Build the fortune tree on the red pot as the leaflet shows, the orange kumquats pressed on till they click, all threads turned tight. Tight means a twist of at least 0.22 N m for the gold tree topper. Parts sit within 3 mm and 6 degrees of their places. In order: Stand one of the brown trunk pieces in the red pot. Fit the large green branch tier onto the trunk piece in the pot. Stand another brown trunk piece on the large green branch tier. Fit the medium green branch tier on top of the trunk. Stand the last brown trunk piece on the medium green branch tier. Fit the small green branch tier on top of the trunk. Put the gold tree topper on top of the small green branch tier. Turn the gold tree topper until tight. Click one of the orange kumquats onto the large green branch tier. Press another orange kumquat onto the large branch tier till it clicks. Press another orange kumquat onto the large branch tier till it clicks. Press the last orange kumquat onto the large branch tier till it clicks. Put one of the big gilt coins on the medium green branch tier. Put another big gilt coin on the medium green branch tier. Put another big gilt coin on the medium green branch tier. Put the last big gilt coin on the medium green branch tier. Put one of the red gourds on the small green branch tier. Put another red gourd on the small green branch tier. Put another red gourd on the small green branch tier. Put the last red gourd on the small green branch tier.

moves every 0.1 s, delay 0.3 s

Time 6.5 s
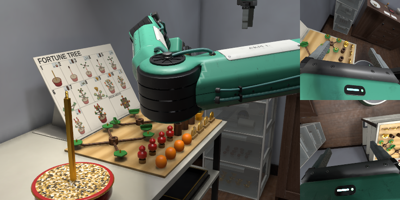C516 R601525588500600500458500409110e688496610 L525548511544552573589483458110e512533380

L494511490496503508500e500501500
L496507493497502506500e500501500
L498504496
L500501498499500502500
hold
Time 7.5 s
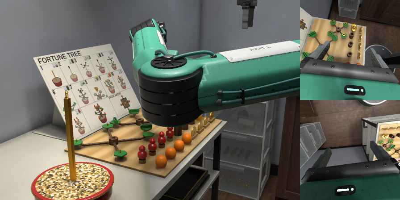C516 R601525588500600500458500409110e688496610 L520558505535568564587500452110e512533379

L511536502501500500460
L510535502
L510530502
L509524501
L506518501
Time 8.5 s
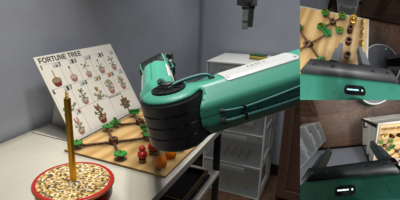C516 R601525588500600500458500409110e688496610 L527581507535568564587500452040e514545379

hold
hold
hold
L501498498
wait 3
L500516500500500501500
L499532500
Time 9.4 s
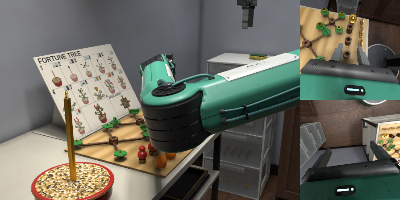C516 R601525588500600500458500409110e688496611 L527581507536568564587499452040e514545379

L499538500e504516503
L499534500e503513503
L500525499
L500515499
L500505499
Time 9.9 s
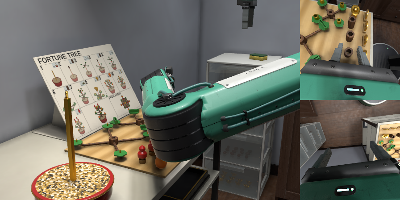C516 R601525588500600500458500409110e688496611 L526592507536568564587500451040e516550380

L501501499
hold
hold
L500499499500500500460
hold
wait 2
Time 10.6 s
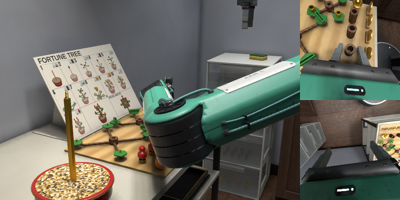C516 R601525588500600500458500409110e688496611 L526599507535568564587500452040e516553380

hold
hold
L501490499
L501481499500499500500
L499470497500495500500
L496464494500490500500
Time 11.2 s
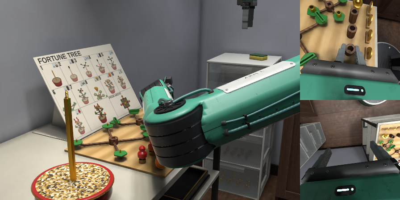C516 R601525588500600500458500409110e688496610 L526599507536568564587500452025e516553380

L494463489500485500500
L492467484501482500500
L489472479501481500500
L487477474500481500500
L485480468500481500500
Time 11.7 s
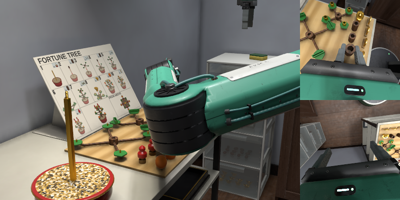C516 R601525588500600500458500409110e688496611 L524583505524568569594500467025e515545375

L483482463500481500500e515483464
L482483460500480500500
L481484460500480500500
L482484461500481500500
L482483463500481500500
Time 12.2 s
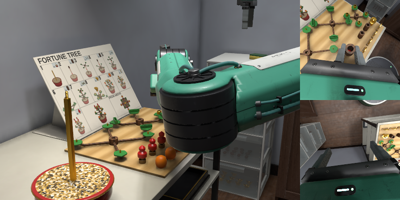C516 R601525588500600500458500409110e688496611 L516572489498568573600500502025e521535358

L483482464500481500500
L484482465500481500500
L484482465499480500500
L483482464499480500500
L483483464500481500500e517490482
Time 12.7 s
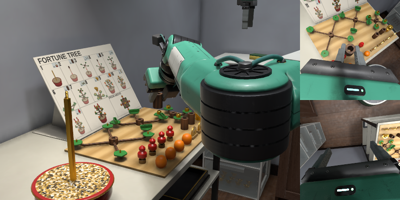C516 R601525588500600500458500409110e688496611 L506563469473568568593500537025e532530340

L483483463500481500500e517488482
L483483462500480500500e516491485
L483482462500480500500
L483482463500481500500
L483483463500481500500
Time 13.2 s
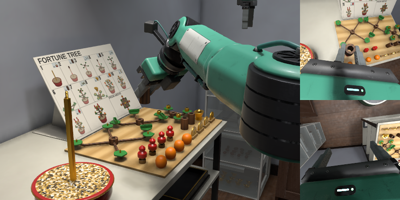C516 R601525588500600500458500409110e688496611 L497554449451568554574500568025e541525330

L484483463500480500500
L484482463499480500500
L484482463499481500500
L483482463500481500500
L484482463500481500500
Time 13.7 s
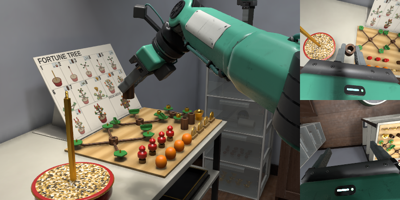C516 R601525588500600500458500409110e688496611 L488545429435569533545499589025e549522324

L485483464499481500500
L486485468499483501500
L489487474500486501500
L492490480500489500500
L495493486500492500500
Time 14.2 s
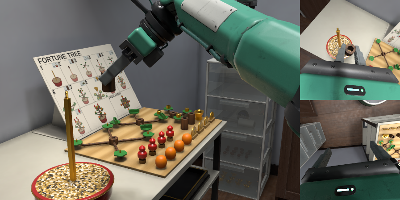C516 R601525588500600500458500409110e688496611 L479536410428569509512500599025e552521322

L498496493
hold
L501499499
hold
L499499500
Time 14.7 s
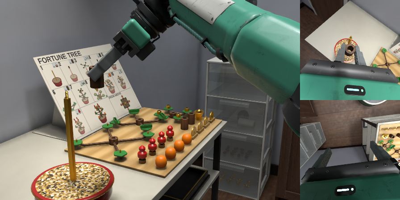C516 R601525588500600500458500409110e688496611 L476533403428569498497500600025e551521322

L489499500
L478499500
L474500500e488499510
L477500500e490499509
L482500500e493499507
L487500499
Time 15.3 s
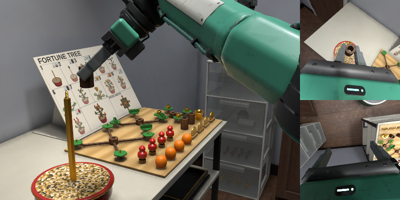C516 R601525588500600500458500409110e688496611 L469532403428569498498500600025e549521323

L492500499
L496503500
L499507500
L500510500
L501511500
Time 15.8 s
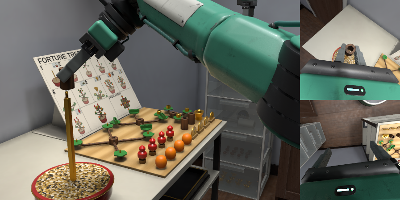C516 R601525588500600500458500409110e688496611 L461533403428569498498500600025e546521326

L501509500
L501508500
L501509499
L502518499
L502530500
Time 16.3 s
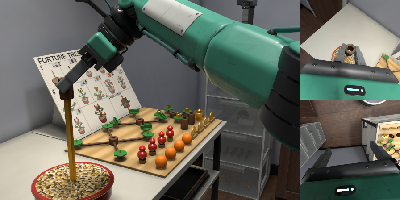C516 R601525588500600500458500409110e688496611 L461539403427569498498500600025e546522326

L501541500
L501547500
L501550500
L501550500
L501550500
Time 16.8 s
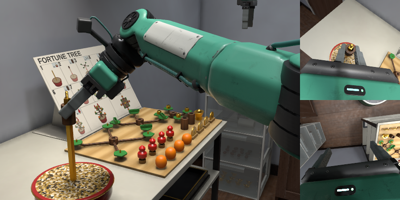C516 R601525588500600500458500409110e688496611 L461551403427569498498500600025e548524325

L501547500e496506503
L501534500
L501517500
L502506500
hold
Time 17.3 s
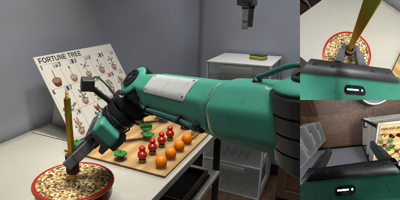C516 R601525588500600500458500409110e688496611 L461580403427569498498500600025e548528325

L501500500
hold
L501500500500500499521
hold
L501500500500500500500
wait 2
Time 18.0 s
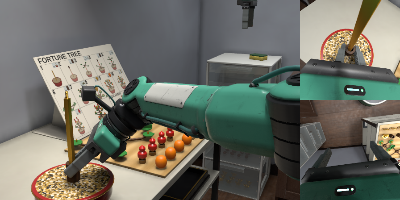C516 R601525588500600500458500409110e688496611 L461583403427569498498500600031e547529325

hold
hold
hold
L501498500
hold
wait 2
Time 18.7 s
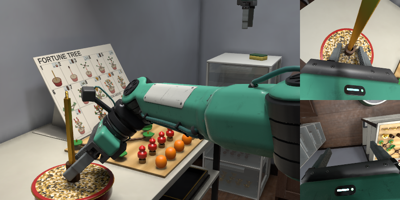C516 R601525588500600500458500409110e688496611 L461583403428569498498500600046e547529325

L508494501
L516489502500501500500
L521487505500502500500
L523487509500503500500
L522489521500505500500
L520493533500506500500
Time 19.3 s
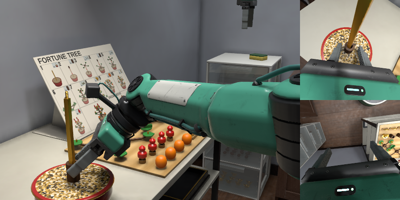C516 R601525588500600500458500409110e688496611 L464581404428569499498500600046e549528324

L513499544500508499500
L506504551500509499500
L502508555500509499500e466512533
L500509556500509499500e466512537
L500508556500509500500e468510538
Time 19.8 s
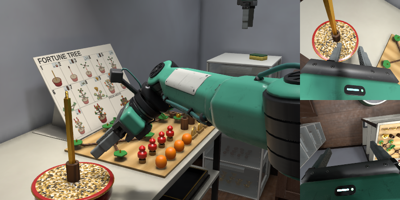C516 R601525588500600500458500409110e688496610 L474577417428569506508500600046e545529327

L501509555500510500500e472512538
L500508555500510499500e474512540
L500509554500509499500e476512541
L500508553500509499500e479511540
L500508552500509499500e482511540
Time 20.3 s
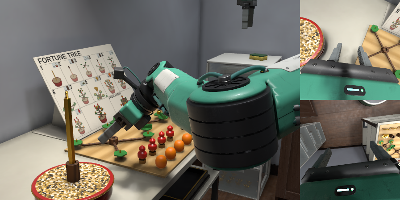C516 R601525588500600500458500409110e688496611 L474582447431570517525501597046e528535346

L500508547500508500500e485508537
L500508540500507500500e488506533
L500507532500506500500
L500507526501505500500
L499506519501504500500
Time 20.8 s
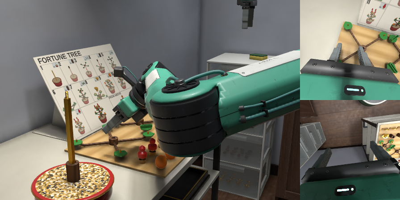C516 R601525588500600500458500409110e688496611 L473587475436572528540500592046e517541368

L499505512
L500502506500501500500
hold
hold
hold
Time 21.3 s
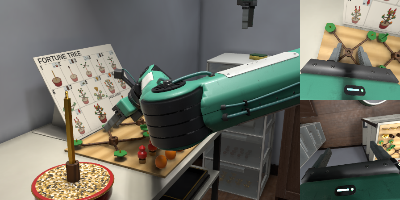C516 R601525588500600500458500409110e688496611 L472591488439572533547500588046e514544378

hold
hold
L500499498
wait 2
L501500499
hold
L501502499
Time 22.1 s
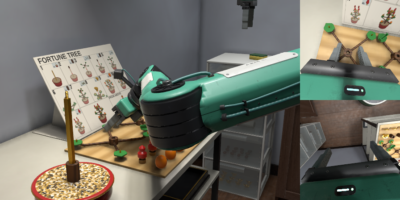C516 R601525588500600500458500409110e688496611 L472591489439572533547500588046e514544378

L501517498
L500531498501501500500
L500529498e503511501
L501516499
L501505499500500500500
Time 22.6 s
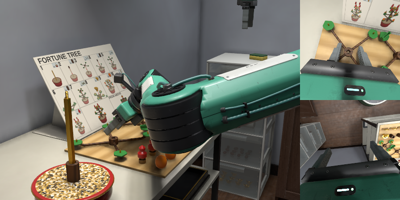C516 R601525588500600500458500409110e688496611 L472596488439572533547500588046e515545378

hold
hold
L501499499500500500460
L501499499500500500460
L501499499500500500463
hold
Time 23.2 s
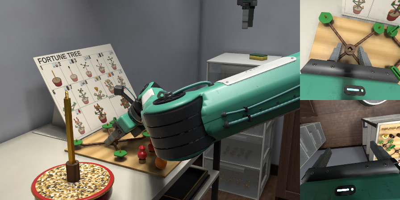C516 R601525588500600500458500409110e688496611 L472603488439572534548500588046e516549378

hold
hold
L500491499
L500481499
L500473496
L499470490500502500500
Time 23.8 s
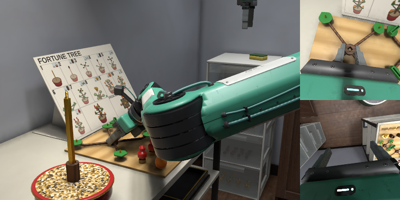C516 R601525588500600500458500409110e688496611 L472603488439572534548500588027e516549378

L499465480500504500500
L499460470500505500500
L501459463500506500500e511475460
L503463459500507500500e516474455
L506466458500508500500
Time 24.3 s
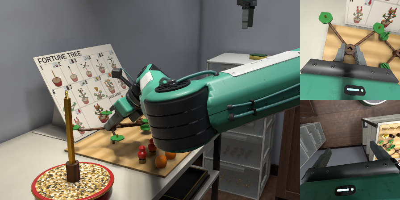C516 R601525588500600500458500409110e688496611 L472587483440572536551500586027e516542373

L507467457500508500500
L507467456500508500500
L507467456500507500500
L507467457500507500500
L507467457500508499500
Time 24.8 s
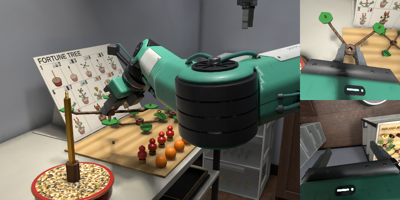C516 R601525588500600500458500409110e688496611 L474568461446572544563500578027e525530349

L507467457500508500500
L506467457500508500500
L504467457500508500500
L502467456500509500500
L497468457500510500500
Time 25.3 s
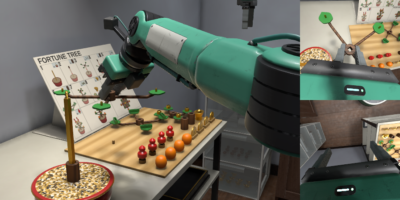C516 R601525588500600500458500409110e688496611 L478551438452572551573500568027e543523329

L491470457499510500500
L486474458499510500500
L484480459500511500500
L484490462500510500500
L485499466500509500500
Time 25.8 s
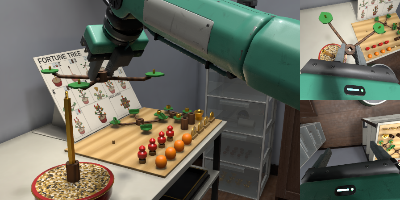C516 R601525588500600500458500409110e688495611 L477536417461572558583500556027e557520318

L488506472500507500500
L491509478500505500500
L494509485500504501500
L496507491
L499503496499501500500
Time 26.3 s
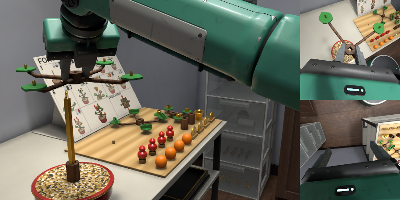C516 R601525588500600500458500409110e688495611 L468532398472572564591499541027e560520317

hold
L501499500
hold
hold
hold
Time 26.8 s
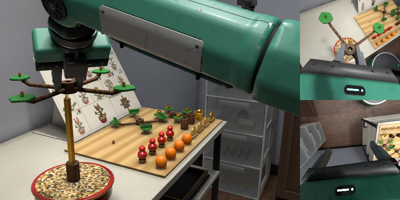C516 R601525588500600500458500409110e688495611 L466535393474572564593500538027e560520317

L502499501
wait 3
L498499509
L495499517
L494499520
L494499517
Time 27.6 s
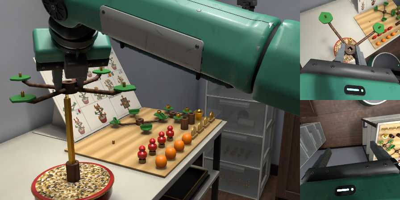C516 R601525588500600500458500409110e688495611 L466535394474572564593500538027e560520317

L496499514
L498499510
L499500507
L500503503
L500507501
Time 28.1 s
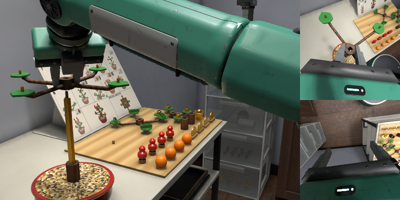C516 R601525588500600500458500409110e688495611 L463536403474572564593500538027e554521321

L501511500
L501511500
L501509500
L502507500
L502506500
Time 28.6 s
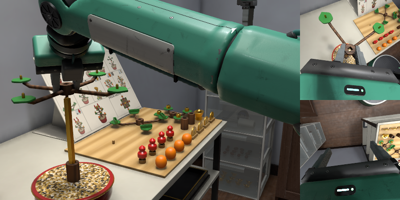C516 R601525588500600500458500409110e688495611 L462540404474572564593500538027e553521321

hold
L501501500
hold
hold
L501508500
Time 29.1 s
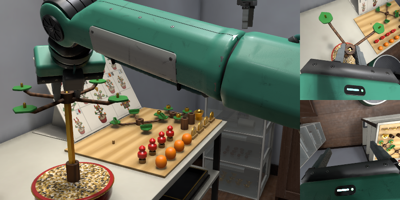C516 R601525588500600500458500409110e688495611 L462543404474572564593500538027e554522320

L501520500
L502530501501500500500
L502535501
L502538501
L502539501
L502538501
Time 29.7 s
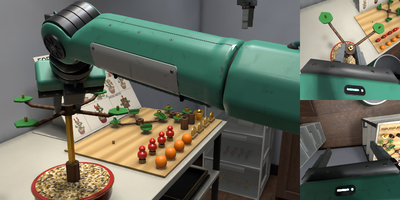C516 R601525588500600500458500409110e688495611 L462551404474572565593500538027e555522320

L502536502
L502526502
L502515502
L502506502
hold
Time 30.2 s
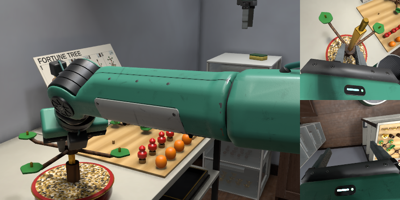C516 R601525588500600500458500409110e688495611 L462570404474572565593500538027e555524320

hold
L502500502500500500517
hold
hold
hold
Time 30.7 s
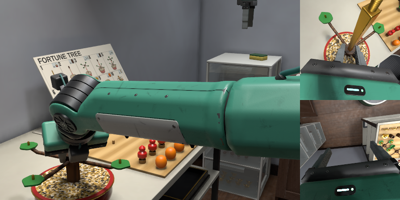C516 R601525588500600500458500409110e688495611 L462576404474572565592500538027e555525320

hold
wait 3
L500498499
hold
hold
hold
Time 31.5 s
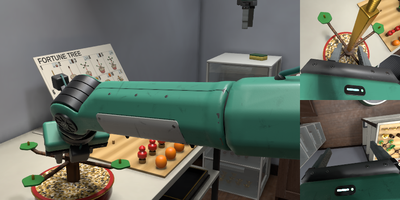C516 R601525588500600500458500409110e688495611 L462576405474572565592500538044e555525320

L500489502500502500500
L499478503499503500500
L499470505499503500500
L499467506500503500500
L498465508500504500500
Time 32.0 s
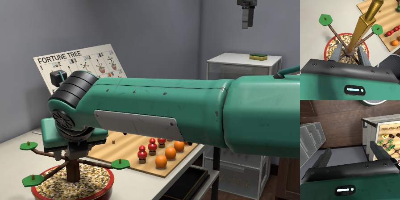C516 R601525588500600500458500409110e688495611 L462573405475572565593500536044e554525320

L498465510499505500500
L499467514499506500500
L499469517499506500500
L500468523498507500500
L503468530498508499500
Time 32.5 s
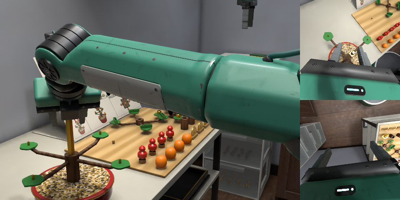C516 R601525588500600500458500409110e688495611 L461557409479572566595500530044e550525323

L507475538498510499500
L513485544498513500500e474497525
L521499545498514500500
L529510543499514500500
L534520540499514500500
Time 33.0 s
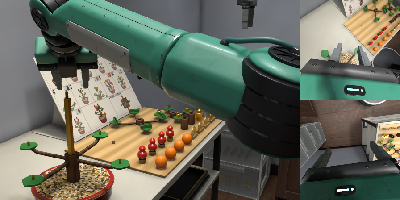C516 R601525588500600500458500409110e688495611 L462541425491575566599499514044e539524332

L535524537499515500500
L534524538499515500500
L533522540500515500496e486507519
L533519542499515501500
L533518542499515501500
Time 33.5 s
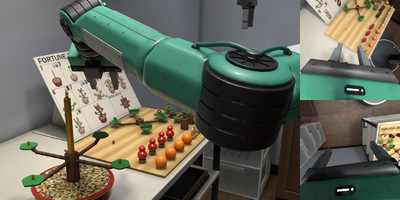C516 R601525588500600500458500409110e688496611 L477550447509577564599499487044e531526341

L533519542499514500500
L532521541499514500500
L533521540499515501500
L533521539499515501500
L533521539500514500500e486511537
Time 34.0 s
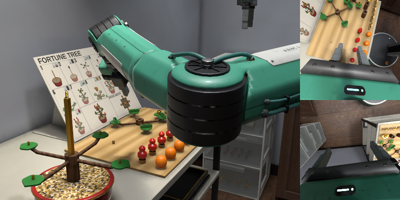C516 R601525588500600500458500409110e688496611 L494561470525578558592500461040e522531354

L532521539500514500500e486509542
L532521540499514501500
L532520540499514501500
L531520539500514501500
L530519537500514501500
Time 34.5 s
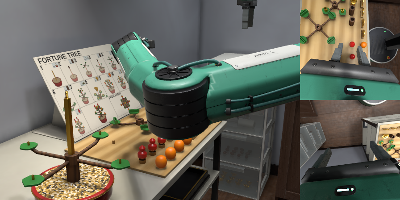C516 R601525588500600500458500409110e688496611 L511573492538579548578500438040e515537373

L528517533500512501500
L524515528500510501500
L519513523500509501500
L516510518500507501500
L512506513500505501500
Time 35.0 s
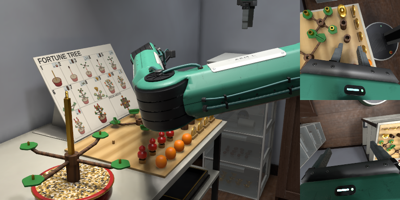C516 R601525588500600500458500409110e688496611 L527583512547580536561500421040e511543397

L508504509500503500500
L504502504500502500500
hold
hold
hold
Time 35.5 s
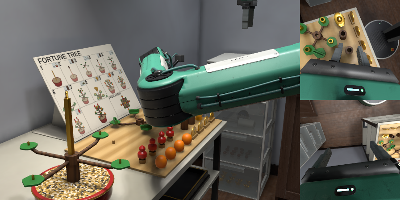C516 R601525588500600500458500409110e688496611 L533588520550581531552500415040e512546410

hold
hold
L500499498
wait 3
L502509498
L502519498
L502523498
